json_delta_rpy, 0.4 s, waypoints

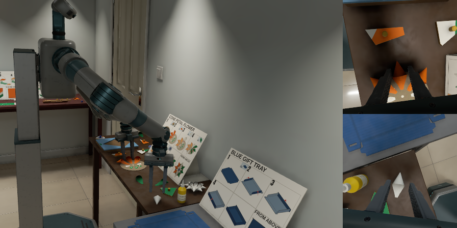R 407 -594 59, -5 -11 -99, -91 41 0, 47. L 420 -109 21, 9 1 -100, 99 12 9, 41. Camera -122 -1799 758, 42 87 -25, 91 -41 7

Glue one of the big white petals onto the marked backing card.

{"right": {"position": {"x": -0.2, "y": 0.0, "z": 0.3}}, "left": {"position": {"x": 6.9, "y": 8.6, "z": 37.8}, "rotation": {"roll": -0.2, "pitch": 0.3, "yaw": 0.8}}}
